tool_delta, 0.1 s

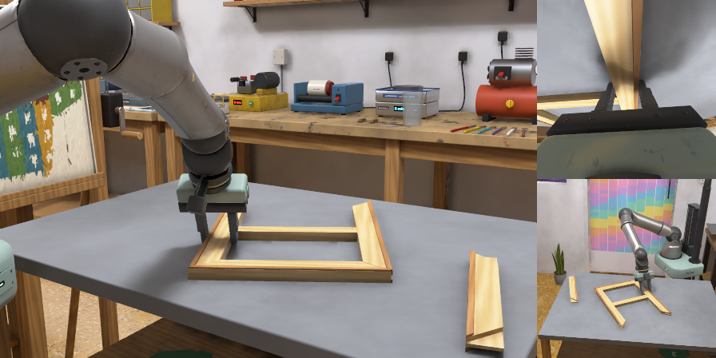R -91 322 997, 4 90 43, -100 0 8, 40. Camera 340, 0 22 98, 100 2 0

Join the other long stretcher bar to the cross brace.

R499499500500500501461
